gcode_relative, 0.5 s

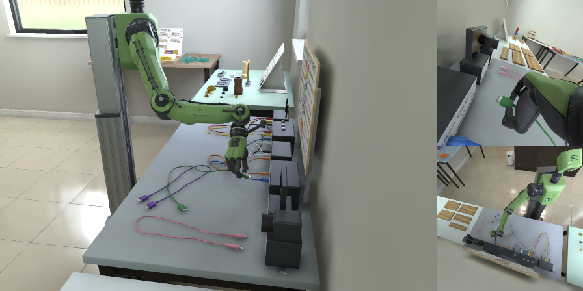R 420 -626 81, 15 -17 -97, -51 -86 7, 7, tips 18 31 106, 18 62 108, 6 44 63, -10 42 56. Base. Camera 227 -1652 663, 10 91 -41, 99 -11 0

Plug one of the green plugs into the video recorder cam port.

G91 G1 X11.3 Y2.9 Z-10.2 A0.0 B-0.6 C6.9 S0.0
